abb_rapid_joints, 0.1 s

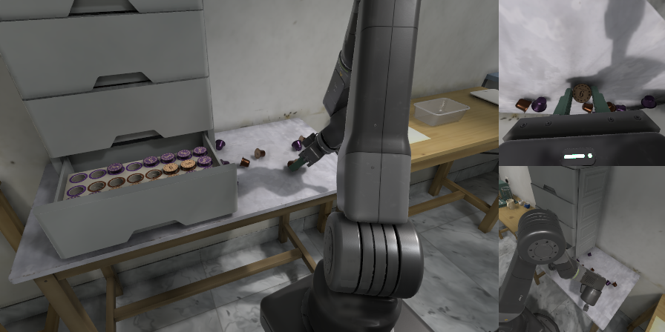R joints 34 39 100 62 37 -110, 489 -185 23, 55 26 -79, -43 90 0, 36. Torso joints 324. Base. Camera -117 287 536, 74 -37 -57, -45 -89 -1
MoveAbsJ [34.0,38.9,99.8,61.6,36.9,-109.6], vmax, fine, tool0;
g_MoveTo 36.4;
Set_torso [324.4];
Set_base [0.0,0.0,0.0];

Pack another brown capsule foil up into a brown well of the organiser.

MoveAbsJ [33.4,37.2,100.0,60.1,37.3,-107.2], vmax, fine, tool0;
g_MoveTo 34.6;
Set_base [0.0,0.2,0.0];
